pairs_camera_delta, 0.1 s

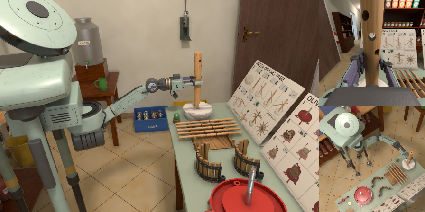R 207 -129 1234, 99 -9 6, 9 44 -89, 34. Base. Camera 648, -5 -89 -45

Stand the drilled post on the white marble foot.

position x=+0 y=+5 z=+3 grip=-34 | base forward=+0 left=+0 turn_left=+0.0
